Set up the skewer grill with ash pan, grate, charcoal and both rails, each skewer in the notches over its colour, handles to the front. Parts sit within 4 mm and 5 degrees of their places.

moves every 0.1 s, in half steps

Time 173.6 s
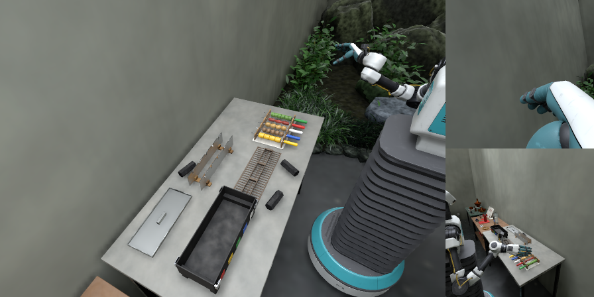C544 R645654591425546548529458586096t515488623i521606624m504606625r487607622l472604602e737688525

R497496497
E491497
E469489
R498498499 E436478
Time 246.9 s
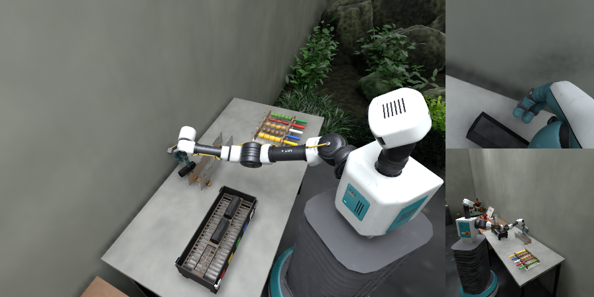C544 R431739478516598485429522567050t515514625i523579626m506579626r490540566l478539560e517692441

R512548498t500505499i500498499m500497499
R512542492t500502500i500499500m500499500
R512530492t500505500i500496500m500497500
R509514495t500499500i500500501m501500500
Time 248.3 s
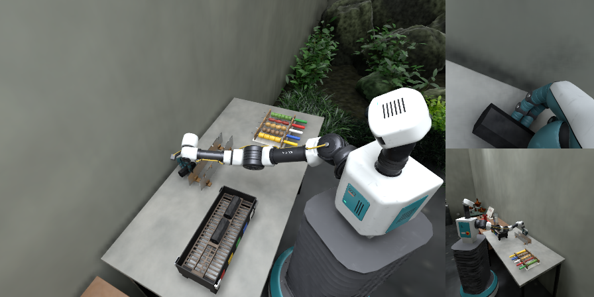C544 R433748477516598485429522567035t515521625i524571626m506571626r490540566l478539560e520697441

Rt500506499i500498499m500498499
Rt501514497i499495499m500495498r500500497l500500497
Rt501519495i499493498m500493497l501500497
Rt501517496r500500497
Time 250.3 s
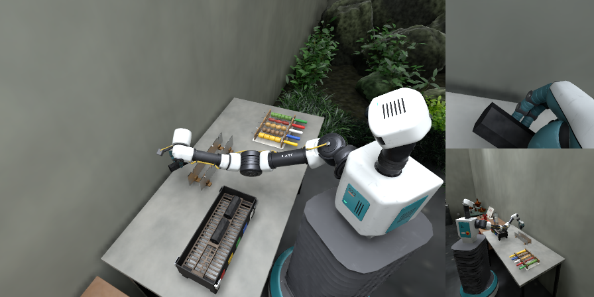C544 R429716457506599491442511581032t516523624i523570625m506570625r490542556l478542551e516696432

R492440437506510504500
R495452449503508503500
R499470468
hold
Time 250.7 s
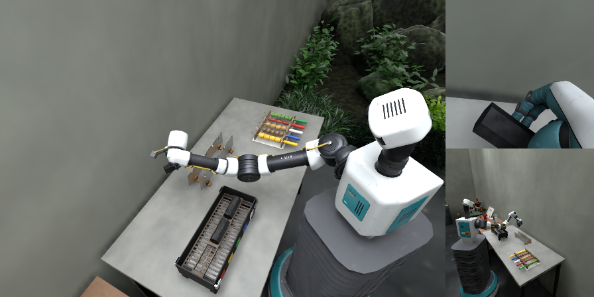C544 R428708449504600493446508584032t516523624i523570625m506570625r490542556l478542551e512693423

hold
hold
Rt500517496r500501500
B500500501
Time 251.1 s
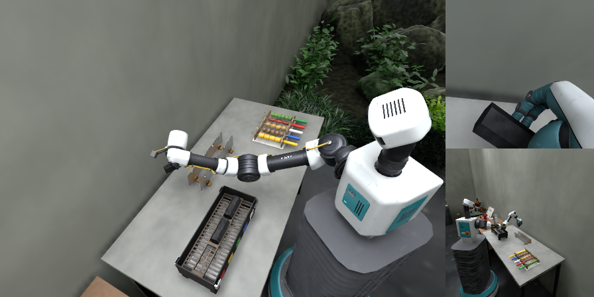C544 R428708449504600493446508584032t515523624i523570625m506570625r490543556l478542551e512693423

B496503508
B488509521
B478516536
B469522550
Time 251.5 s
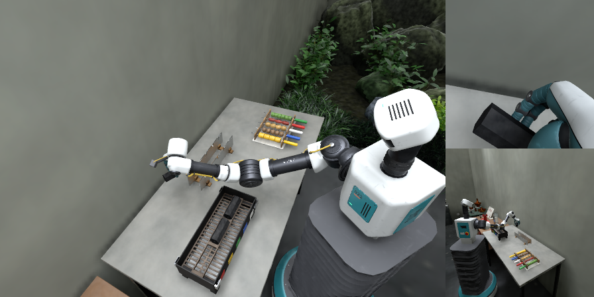C544 R429709433505600493440509579032t515523624i523570625m506570625r490543556l478542551e515693416

B462527561
B457530569
B454531574
B454531575
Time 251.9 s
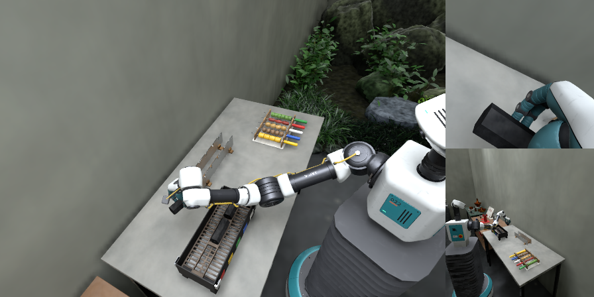C544 R443708391506600495425508565032t515523624i523570625m506570625r490543556l478542551e529693393

B456529572
B459528568
B464524559
B471520547
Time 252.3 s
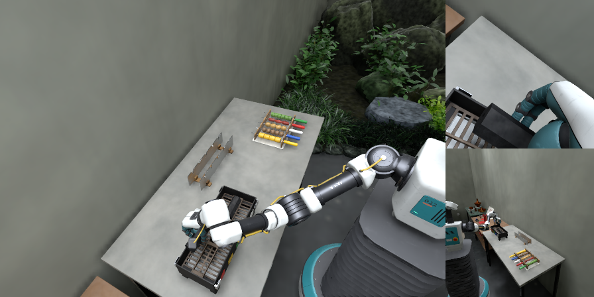C544 R462708356507600496414508550032t515523624i523570625m506570625r490543556l478542551e547693373

B480514533
B490508519
hold
hold
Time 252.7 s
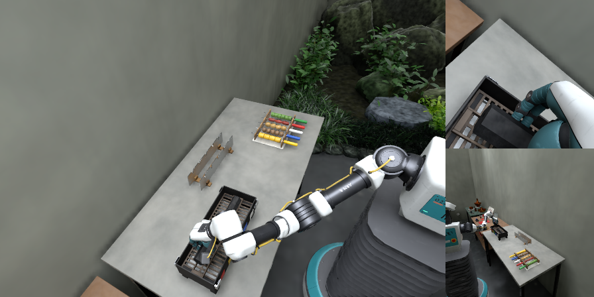C544 R467708348507600496411508546032t515523624i523570625m506570625r490543556l478542551e553692367

hold
R506492499500500500500
hold
hold
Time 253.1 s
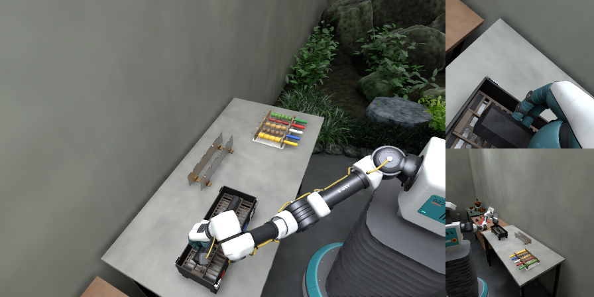C544 R467708348507600496412508546032t515523624i523570625m506570625r490543556l478542551e553693367

hold
hold
hold
hold
hold
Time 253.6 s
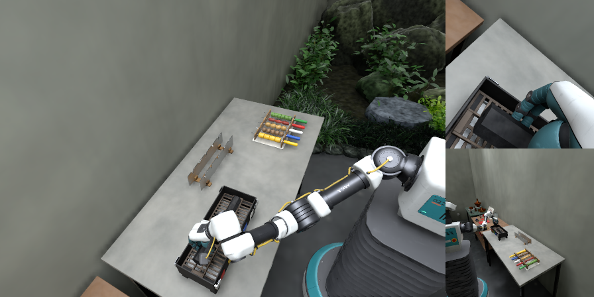C544 R467708348508600496412508546032t515523624i523570625m506570625r490543556l478542551e553692367

R502508502
R499522504498498498500
R497536506497498495500
R497540506497498495500
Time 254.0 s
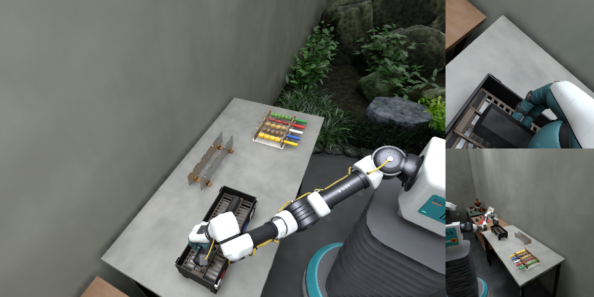C544 R467713348509599495411510545032t515523624i523570625m506570625r490543556l478542551e553694368

R499542504
R502538502
R502528500500500500500
R504520501
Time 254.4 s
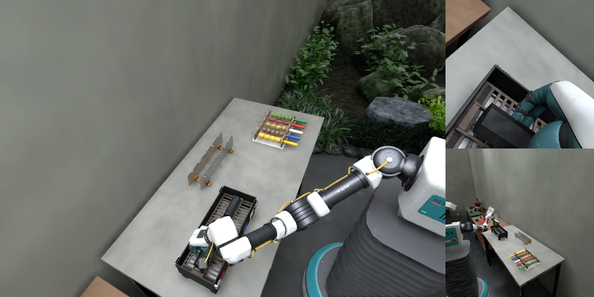C544 R466721349511599495411512545032t515523624i523570625m506570625r490543556l478542551e554696369

R504514501
R504512501
R502512500
R504514501
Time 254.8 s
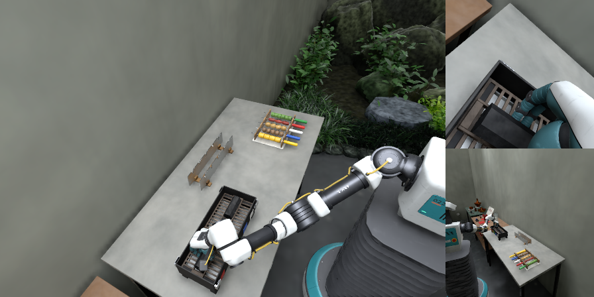C544 R466725349511599495411512545032t515523624i523570625m506570625r490543556l478542551e555698370

R504514501
R504510501
R502502500
R504498501
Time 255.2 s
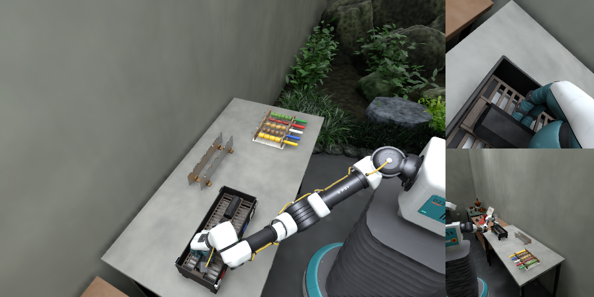C544 R466728349511599495411512545032t515523624i523570625m506570625r490543556l478542551e555699370

hold
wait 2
Rt500509498i500496499m500496499
R502492500t500499500i500499500m500499500
Rt500498500i500502500m500502500
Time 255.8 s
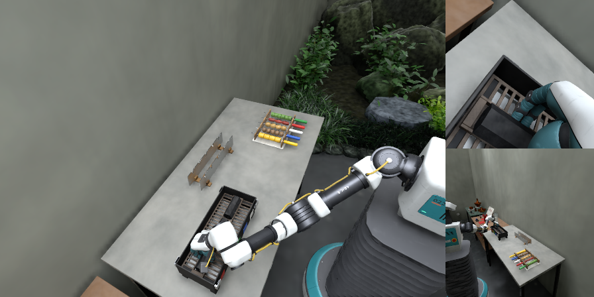C544 R466728349511599495411512545034t515522624i524570625m506570625r490543556l478542551e555699370

R504490501t500496500i500504500m500504500
Rt500490500i500511500m500511500r500499502l500499501
R504488501t500490500i500511500m500511500r500498504l501497503
R504472501r500499503l501498505
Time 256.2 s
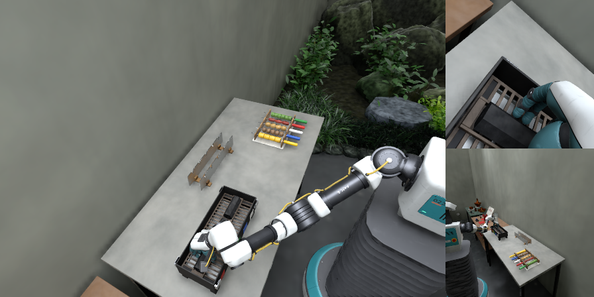C544 R466727349511599495411512545053t515513624i524580625m506580625r490542558l478540552e555699370

R502452502498498500500r500499506
R499434516491490507500
R496430534482482511500r500499505l500500502
R493448554477478516500r500500502
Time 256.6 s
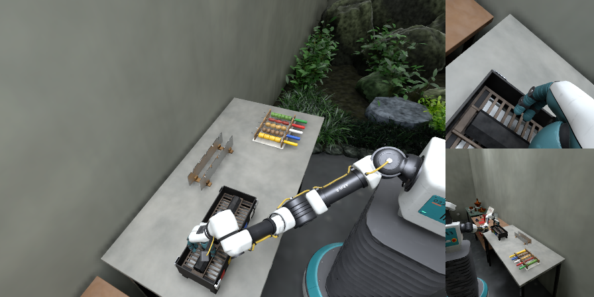C544 R465716351507599489408511539058t515510624i524583625m506583625r490540564l478539556e553698376

R486470567475476518500r500500502l500500502
R485494573475474518500
R485504575477474518500l501500502
R488508569479478515500
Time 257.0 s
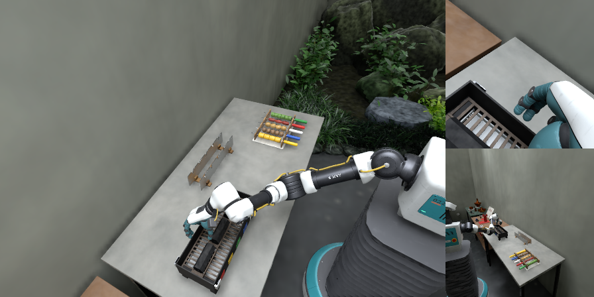C544 R461714364499597474402504521058t515510624i524583625m506583625r490540566l478539559e553698407

R487506561482482511500
R493502539487490506500
hold
hold
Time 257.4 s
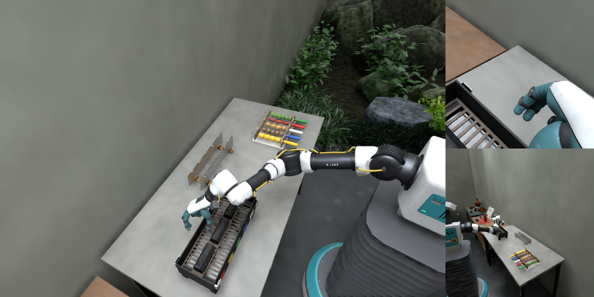C544 R459715372497594466401501512058t515510624i524583625m506583625r490540566l479539559e555689426

hold
hold
hold
hold
R502496502
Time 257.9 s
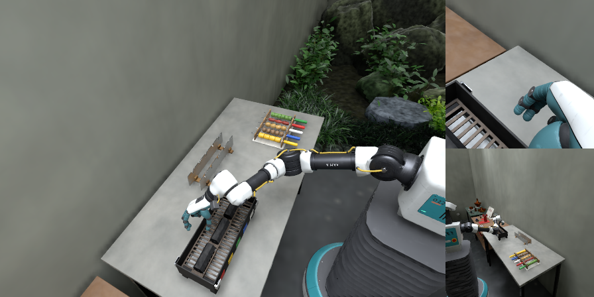C544 R459715372496594466401501513058t515510624i524583625m506583625r490540566l479539559e555689426

hold
hold
hold
B499499498
B495495491
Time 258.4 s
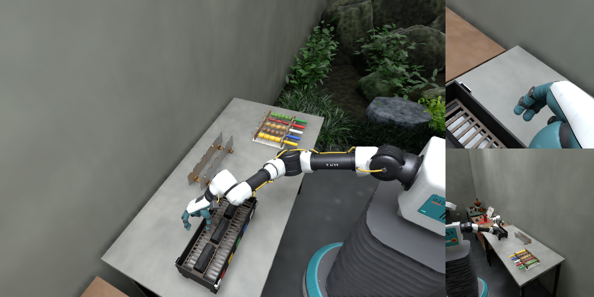C544 R459716373496594466401501513058t515510624i524583625m506583625r490540566l479539559e555689426

B488489482
R503496507500500502500 B482484472
B477480464
B473476457
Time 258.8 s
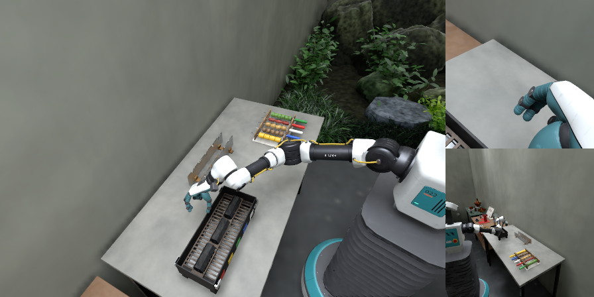C544 R459716397493594466402500520058t515510624i524583625m506583625r490540566l479539559e559688444

B470473453
B469472450
B469473450
B470474453
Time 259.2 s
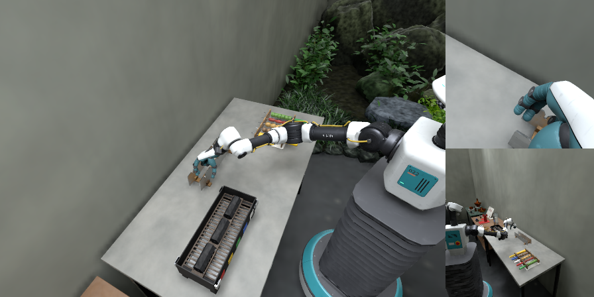C544 R464716444489594467406500534058t515510624i524583625m506583625r490540566l479539559e570689475

B472476456
B476479462
B481484470
B487488480
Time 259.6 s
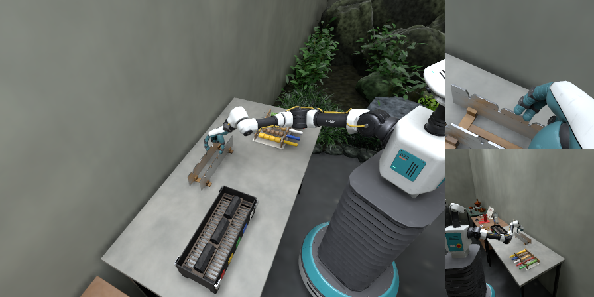C544 R474715480485594469410500544058t515510624i524583625m506583625r490540566l479539559e582689499

B494494489
hold
hold
hold
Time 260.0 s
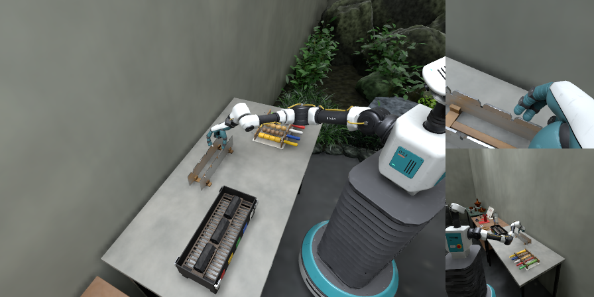C544 R475715485484594469411500546058t515510624i524583625m506583625r490540566l479539559e584689503

hold
hold
hold
hold
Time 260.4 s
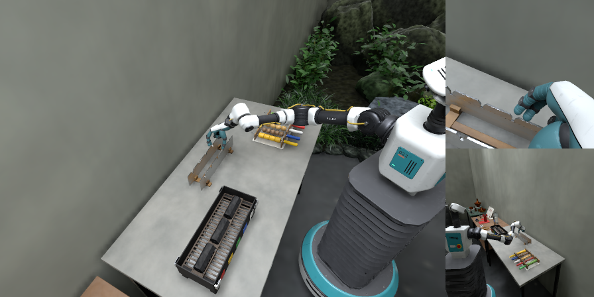C544 R475716485484594469411500546058t515510624i524583625m506583625r490540566l479539559e584689503

hold
hold
hold
R504500499t500502500i500499500m500499500
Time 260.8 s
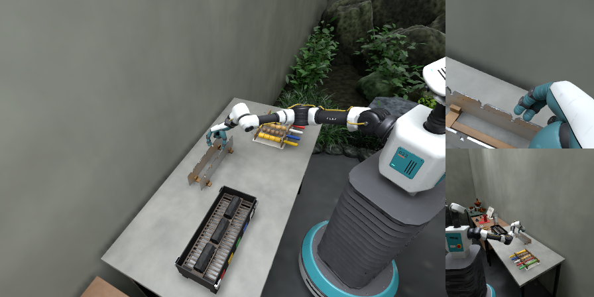C544 R475716485484594469411500546058t515510624i524583625m506583625r490540566l479539559e584689503

R503516495t500513500i500488500m500488500
R505536493
R504558491t500511500i500488500m500488500
R503568491500498500500t500508500i500495500m500495500
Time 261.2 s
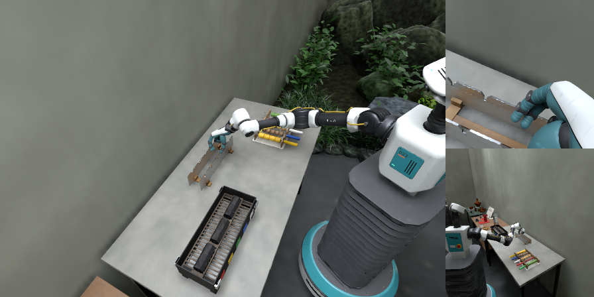C544 R475724484484594469411500546032t515523624i524570625m506570625r490540566l479539559e585693501

R503568493t500502500i500495500m500495500
R503560495t500503500
R504548499t500503499m500497499r500500499
R504534499t500502500m500499500r500500499
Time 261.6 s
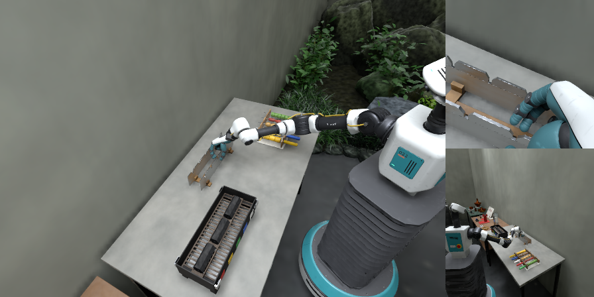C544 R475736483485594469411500545024t515528624i524566625m506566625r490540566l479539559e586700498

R502516500t500504499i500497499m500497499
Rt500498500i500501500m500501500r500500501
Rt500499500i500501500m500501500r500500501
hold
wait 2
